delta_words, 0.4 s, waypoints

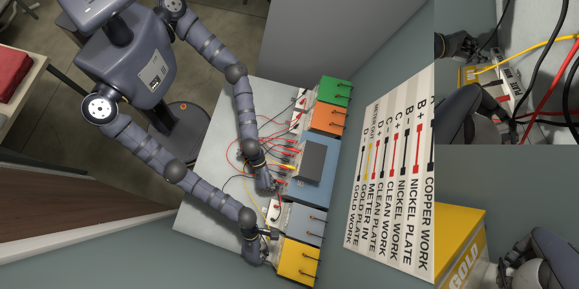R 144 903 -208, 54 81 -22, -34 -3 -94, 0, tips 14 37 124, 17 59 125, 7 45 62, -10 43 56, -22 42 50. L 203 913 52, 77 58 -26, 33 0 95, 2, tips 16 -34 125, 17 -56 126, 7 -45 62, -10 -43 56, -22 -42 51. Base. Camera 975, -5 97 26, 100 5 0

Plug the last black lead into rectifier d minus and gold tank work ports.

R up 5 away 1 tipaway 0t503514495i502486495m500500500r500499500l500500500 L right 0 close 2t501486496i502516494r500500500l500500500 B500500500
